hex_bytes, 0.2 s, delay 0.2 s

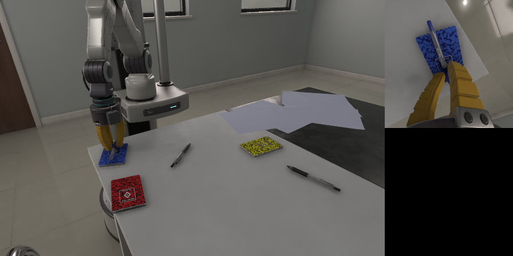R -272 400 693, 0 100 0, -99 0 -14, 17. Camera 1173, -1 44 90, 100 3 0

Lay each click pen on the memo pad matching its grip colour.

8017FF807800800800B1D
